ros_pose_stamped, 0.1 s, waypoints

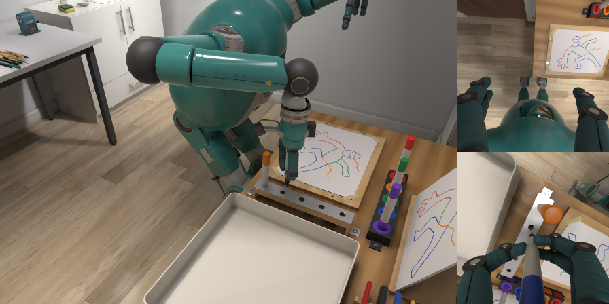R 393 -447 902, 0 0 -100, -49 87 0, 7, tips 0 -16 130, 12 9 132, -12 9 131. L 371 23 1128, 0 0 -100, 0 -100 0, 126, tips 0 75 145, 12 -74 147, -12 -74 147. Base. Camera 594 -1041 1424, -42 68 -60, 86 51 -1
right_pose: {position: {x: 0.3930, y: -0.4465, z: 0.9021}, orientation: {x: -0.253, y: 0.967, z: 0.001, w: 0.001}}
right_gripper: {position: 0.0073}
right_thumb: {thumb_x: 0.0000, thumb_y: -0.0156, thumb_z: 0.1296}
right_index: {index_x: 0.0115, index_y: 0.0088, index_z: 0.1316}
right_middle: {middle_x: -0.0115, middle_y: 0.0089, middle_z: 0.1313}
left_pose: {position: {x: 0.3707, y: 0.0230, z: 1.1282}, orientation: {x: 1.000, y: 0.000, z: 0.001, w: 0.000}}
left_gripper: {position: 0.1261}
left_thumb: {thumb_x: 0.0000, thumb_y: 0.0751, thumb_z: 0.1454}
left_index: {index_x: 0.0115, index_y: -0.0740, index_z: 0.1466}
left_middle: {middle_x: -0.0115, middle_y: -0.0740, middle_z: 0.1466}
base: {forward: 0.0000, left: 0.0000, turn_left: 0.000}

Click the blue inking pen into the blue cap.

right_pose: {position: {x: 0.4223, y: -0.4175, z: 0.9321}, orientation: {x: -0.295, y: 0.955, z: 0.001, w: 0.001}}
right_gripper: {position: 0.0000}
right_thumb: {thumb_x: 0.0000, thumb_y: -0.0059, thumb_z: 0.1241}
right_index: {index_x: 0.0115, index_y: -0.0008, index_z: 0.1260}
right_middle: {middle_x: -0.0115, middle_y: 0.0003, middle_z: 0.1263}
left_pose: {position: {x: 0.3715, y: 0.0233, z: 1.1276}, orientation: {x: 1.000, y: 0.000, z: 0.000, w: 0.000}}
base: {forward: 0.0000, left: 0.0001, turn_left: 0.000}
